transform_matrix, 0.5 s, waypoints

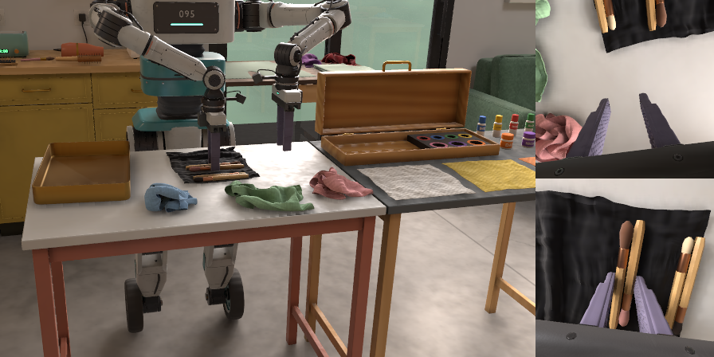R 403 36 17, 0 1 -100, 100 1 0, 30. L 475 229 92, 0 0 -100, -100 -1 0, 45. Base. Camera 2111 -300 618, -90 27 -35, 27 96 3
right matrix: -0.014 1.000 -0.001 0.403 1.000 0.014 0.007 0.036 0.007 -0.001 -1.000 0.017; gripper: 0.030
left matrix: 0.011 -1.000 -0.002 0.475 -1.000 -0.011 0.003 0.229 -0.003 0.002 -1.000 0.092; gripper: 0.045
base: 0.000 0.000 0.000

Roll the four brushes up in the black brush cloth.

right matrix: -0.014 1.000 -0.001 0.403 1.000 0.014 0.007 0.036 0.007 -0.001 -1.000 0.019; gripper: 0.045
